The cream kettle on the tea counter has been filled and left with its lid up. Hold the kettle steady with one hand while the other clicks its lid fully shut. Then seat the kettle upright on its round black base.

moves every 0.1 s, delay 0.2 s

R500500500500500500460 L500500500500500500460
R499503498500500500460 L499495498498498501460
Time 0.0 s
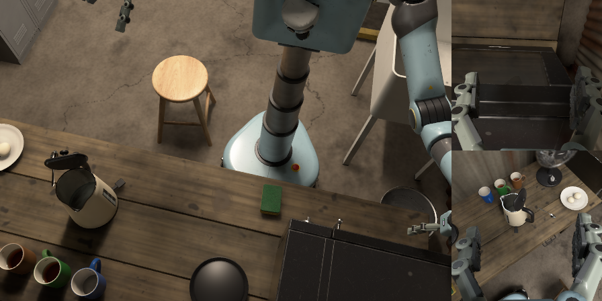C564 R428666419442562447431498573104e428650518 L635754312500600500597500476104e636723386

R497507495499501499460 L497489494495496503460
R494512492499502499500 L495482490492493506460
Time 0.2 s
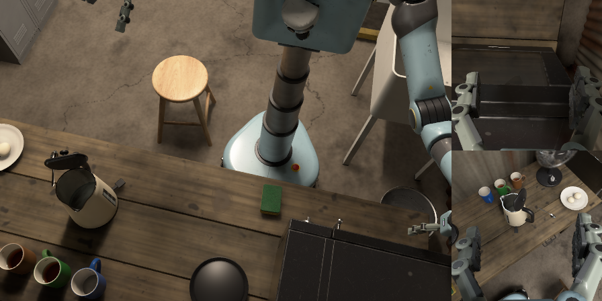C564 R428666419442562447431498573104e427650518 L635753311499600499597501477093e637723386

R492516490499504499500 L492476487490491508460
R491520488498505499500 L487470486489489510460
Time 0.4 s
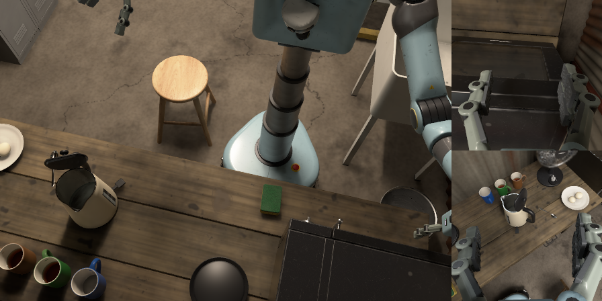C564 R427669417442562447432499573104e425654515 L634749309495600493598503481066e638723387

R490523487497505500463 L482467487489487513460
R488526487497505500500 L474467489491486516463
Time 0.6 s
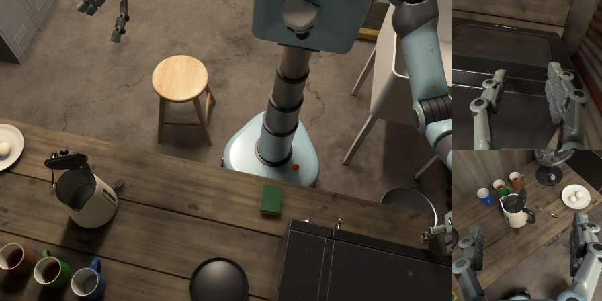C564 R425673414441562449435501576088e423656512 L631743306489598485599509489037e639722386

R487527487497506500500 L469469491494485518500
R488528488496506501500e491535480 L465473494498485519500
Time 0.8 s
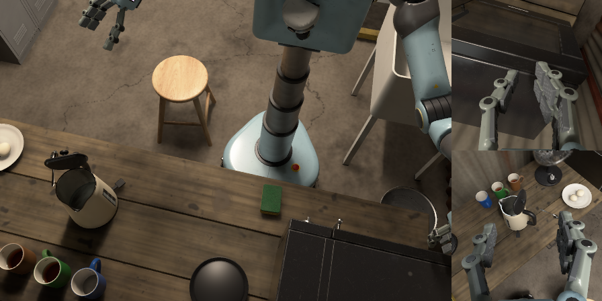C564 R422678411439561449437502578063e420664507 L626736304481595477598520498008e640721386

R490527490496506502500e492546480 L463478497502486520500
R491528490495506501500e495536486 L460482499506487519500
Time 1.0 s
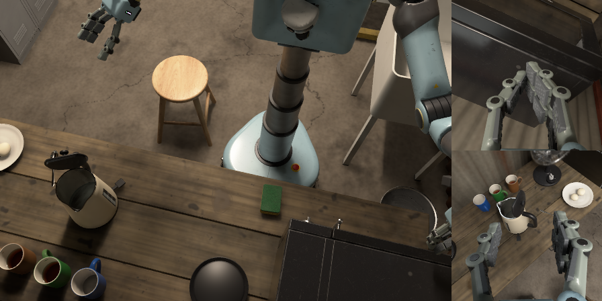C564 R419684408436559451441504581064e418670504 L619730302471592472594533508000e639720386

R490529490495506501500e499528492 L458485500509487518500
R492529491494506502500e499535492 L457487502511487518500
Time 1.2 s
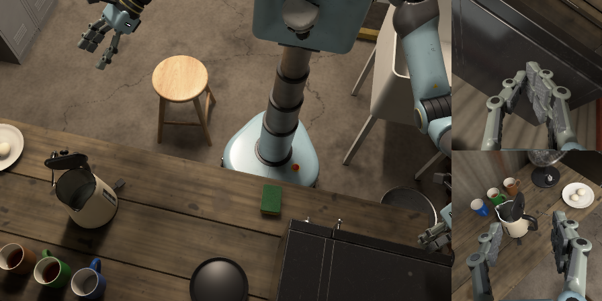C564 R417690406434557451444507583062e417679500 L611726302461588472587545519000e637720384

R493530492493506501500e503546492 L456488504512487517500
R494530493493506501500 L456488505514488515500
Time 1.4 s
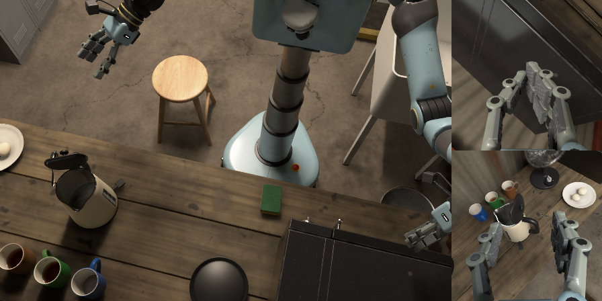C564 R416695404432555452447509584062e417681500 L604724302455586475581551528000e635719384

R494531494493505501500 L456489506515488514500
R494530495492505501500 L456485505515488514500
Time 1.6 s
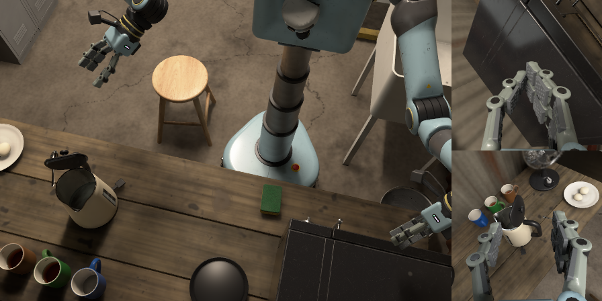C564 R414703402429551452451514586062e418697496 L592722304446581479569557544000e629718382

R495530497492506501500 L457485507516488514500
R497531498492506501500 L457482508516488513500
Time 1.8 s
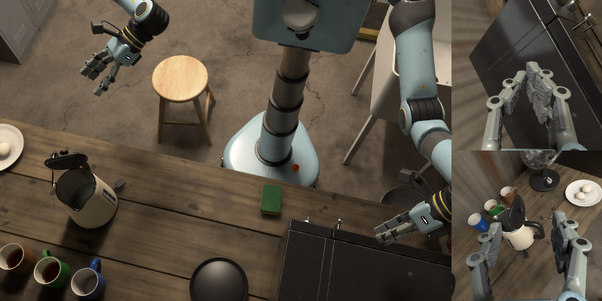C564 R412709401427548452454518587062e420704497 L583718305440578483559558556000e624717381

R497532498491506501500 L457479507516488512500
R496531499491506501500 L458477507516488512500
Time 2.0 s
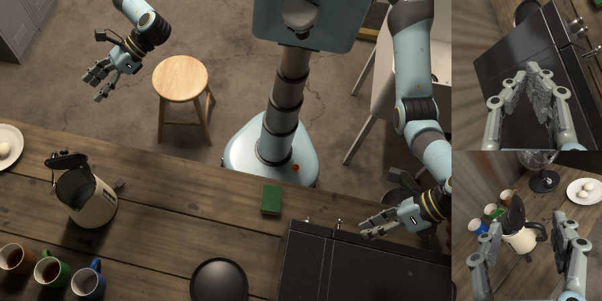C564 R412716400425545452458523588062e425716496 L573715306434574487548555568000e620716381

R496531501491506501500 L459474507516487513500
R497531502492507502500 L460472507516487513500
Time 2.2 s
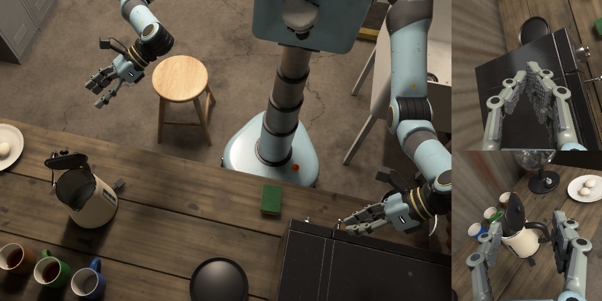C564 R411723399422541453462529588062e430726498 L564710308429570489537550578000e615714380

R497531502492507503500 L461470507516487513500
R497531503492507503500 L463470507516488513500
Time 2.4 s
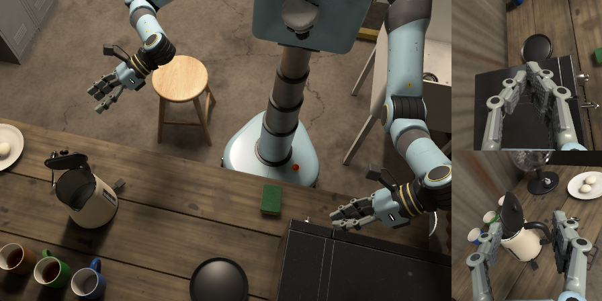C564 R410729400419537454466534588062e437735499 L556704309424564490525543587000e611713380

R498532504492508503500 L464470507515488514500
R499531503493508504500 L463471507515488514500
